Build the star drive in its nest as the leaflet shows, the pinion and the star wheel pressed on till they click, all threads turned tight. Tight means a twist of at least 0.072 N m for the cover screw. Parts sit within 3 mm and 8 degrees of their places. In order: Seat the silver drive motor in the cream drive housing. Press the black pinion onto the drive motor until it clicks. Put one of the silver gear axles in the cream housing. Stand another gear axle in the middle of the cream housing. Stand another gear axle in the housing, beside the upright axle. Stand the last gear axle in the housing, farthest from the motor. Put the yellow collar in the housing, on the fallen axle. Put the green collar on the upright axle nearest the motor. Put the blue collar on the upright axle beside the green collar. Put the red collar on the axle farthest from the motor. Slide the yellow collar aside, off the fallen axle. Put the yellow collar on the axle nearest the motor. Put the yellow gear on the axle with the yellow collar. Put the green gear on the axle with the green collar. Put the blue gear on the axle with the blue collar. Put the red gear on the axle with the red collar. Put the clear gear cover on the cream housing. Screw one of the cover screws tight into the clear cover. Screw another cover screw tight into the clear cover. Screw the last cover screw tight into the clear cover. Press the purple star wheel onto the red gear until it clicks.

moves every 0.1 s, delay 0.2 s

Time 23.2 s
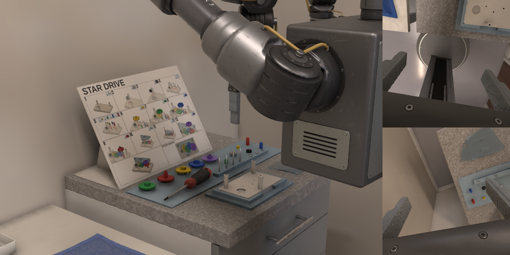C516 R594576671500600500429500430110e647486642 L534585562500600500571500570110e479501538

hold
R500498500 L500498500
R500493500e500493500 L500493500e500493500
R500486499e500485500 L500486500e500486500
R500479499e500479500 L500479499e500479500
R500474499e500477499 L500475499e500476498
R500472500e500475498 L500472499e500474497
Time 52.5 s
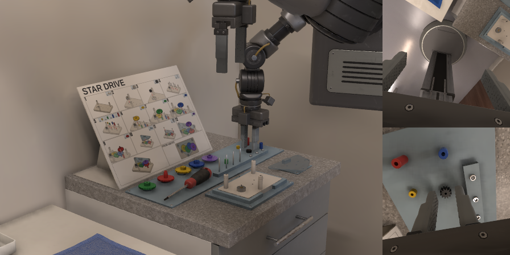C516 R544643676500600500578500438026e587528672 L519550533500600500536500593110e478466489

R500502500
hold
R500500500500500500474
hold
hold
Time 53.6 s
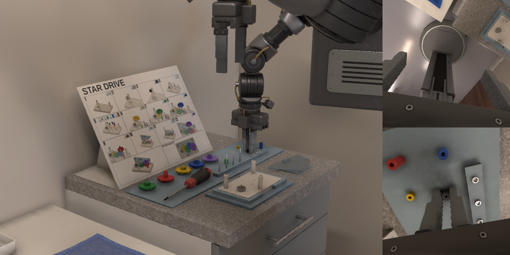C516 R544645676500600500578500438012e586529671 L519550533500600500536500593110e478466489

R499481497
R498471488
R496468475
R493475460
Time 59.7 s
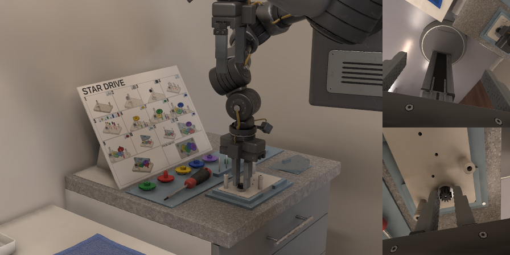C516 R531639590500600500578500438021e540541644 L519550533500600500536500593110e479466488

R493474520e506473515
R489481534e517475523
R486493544e525483526
R483500549e527489524
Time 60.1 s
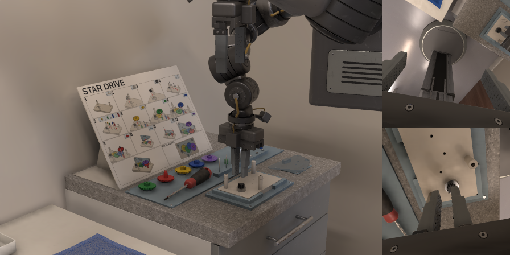C516 R530631594499600500578500438016e541533647 L519550532500600500536500593110e479466489

R483501549
R484501545
R486501541
R489500530
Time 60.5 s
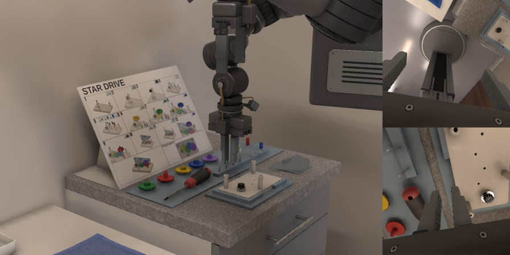C516 R524629613500600499578500438016e551528657 L519550533500600500536500593110e478466489

R492500521
R496500510
R499500504
hold
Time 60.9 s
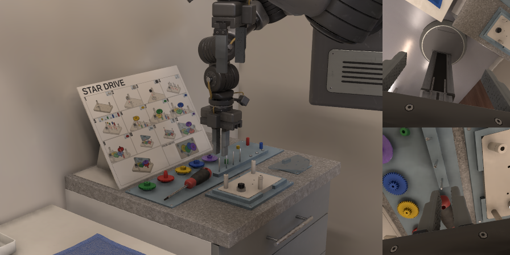C516 R519629626500600499578500438016e556526661 L519550533500600500536500593110e478466489

hold
R500507499
R500515499
R501519500
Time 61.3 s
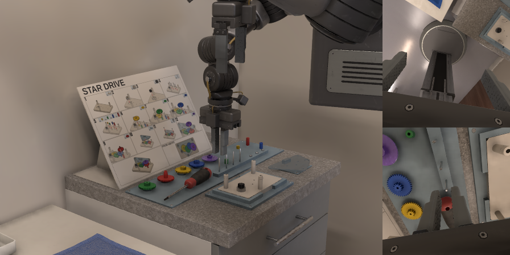C516 R518629627500600500578500438016e557526661 L519550533500600500536500593110e478466489

R500517500
R500511500
hold
hold
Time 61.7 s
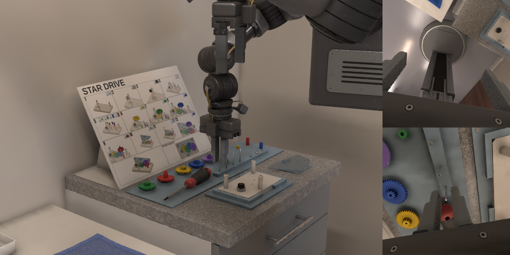C516 R519637627500600500578500438016e556531660 L519550533500600500536500593110e478466489

R500499499500500500484
hold
hold
hold
hold
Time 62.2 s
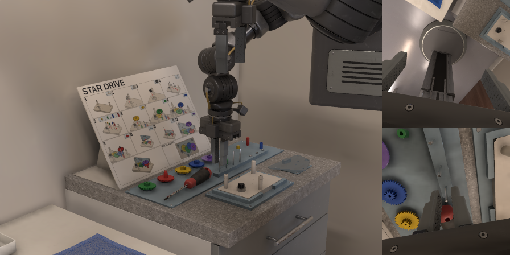C516 R518637627500600500578500438012e556531660 L519550532500600500536500593110e478466489

hold
R501491499e498491501
R502481497
R507473487
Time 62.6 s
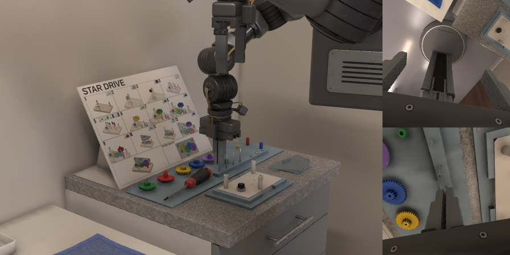C516 R518637627500600500578500438002e556531660 L519550533500600500536500593110e478466489

R513472474
R519481460
R523493452
R525500449
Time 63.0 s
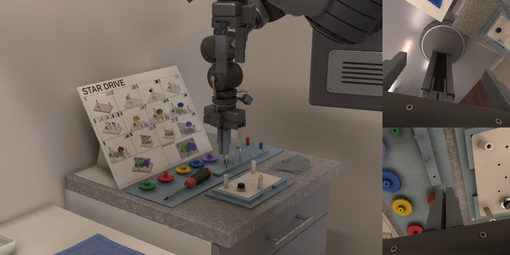C516 R522626620499600500578500438002e556525661 L519550533500600500536500593110e479466488

R523502453
R516507467
R510512481
R505510493
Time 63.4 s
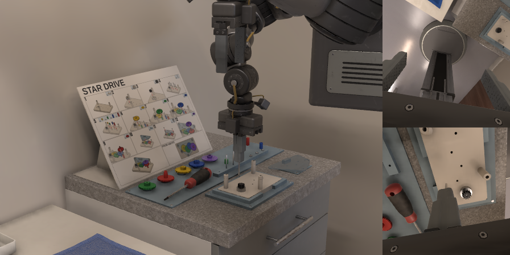C516 R531626600500600500578500438000e547529654 L519550532500600500536500593110e479466488

hold
hold
hold
R499506499e498501497
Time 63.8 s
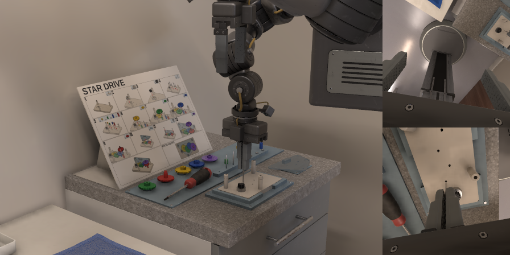C516 R533629598500600500578500438003e545533651 L519550533500600500536500593110e479466488

R499511498
R499512499
R500510500
R500506501
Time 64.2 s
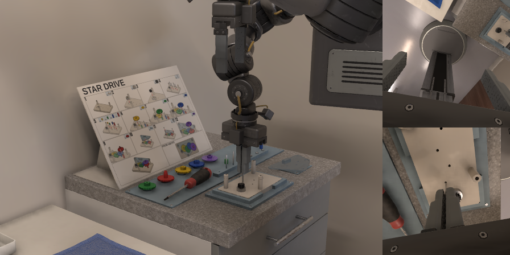C516 R533632597500600500578500438003e544534650 L519550532500600500536500593110e478466489

hold
hold
hold
R500503499
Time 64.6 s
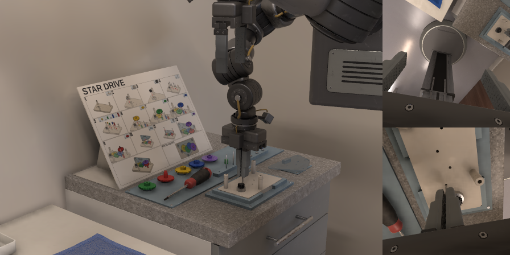C516 R532634597500600500578500438003e545536650 L519550533500600500536500593110e478466489

R500505499500500500511
hold
R500505500
hold
R499500501500500500500
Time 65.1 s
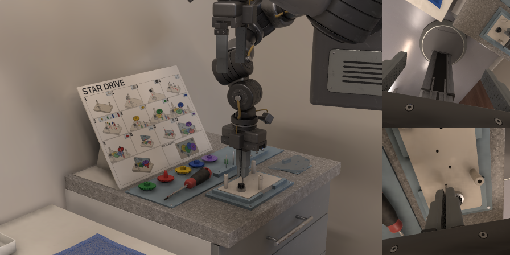C516 R533635597500600500578500438008e545536650 L519550532500600500536500593110e478466489

hold
hold
R500500499
hold
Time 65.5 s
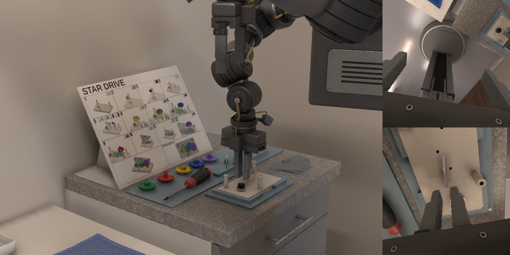C516 R532636597500600500578500438014e545537650 L519550533500600500536500593110e478466489

hold
hold
R500498500
R501492500
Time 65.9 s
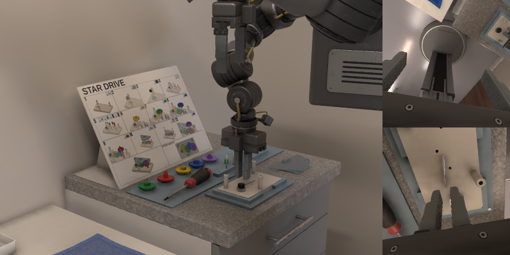C516 R532636597500600500578500438014e545537650 L519550533500600500536500593110e478466489

R500483501500500500503
R499471505
R497465512
R493475527
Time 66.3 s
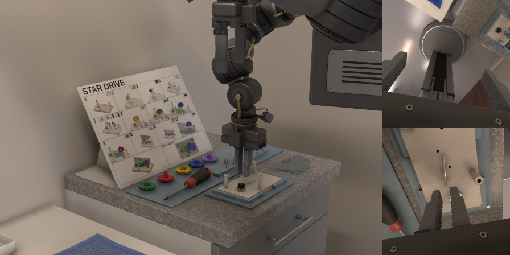C516 R532632597500600500578500438014e544535650 L519550533500600500536500593110e478466489

R490491542
R489505551e532492523
R488511552e529495519
R488514549
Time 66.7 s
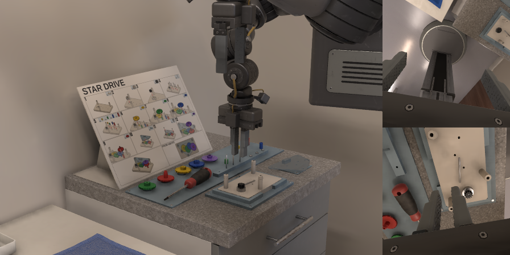C516 R530623607500600500578500438017e551526657 L519550532500600500536500593110e478466489

R489513544
R492509534
R494505523
R497503512
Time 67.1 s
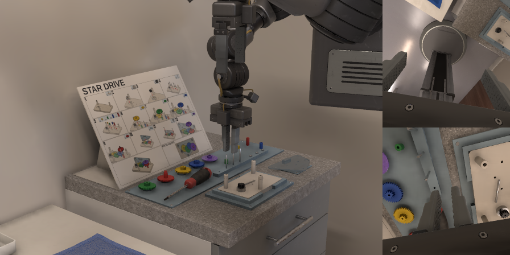C516 R525628628500600500578499438017e562525664 L519550533500600500536500593110e479466489

hold
hold
hold
hold
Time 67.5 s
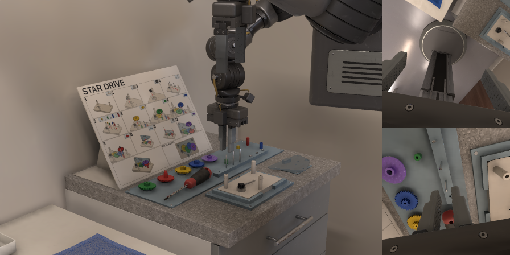C516 R524629634500600500578500438017e564525665 L519550533500600500536500593110e479466489

R500507499
R500514499
R500519500
R499517500
R500511500
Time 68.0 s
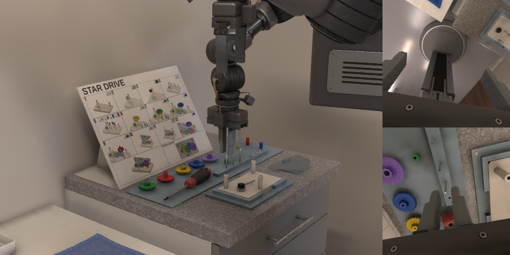C516 R524632634500600500578500438017e563527664 L519550532500600500536500593110e479466489

hold
hold
R500500500500500500483
R500500500
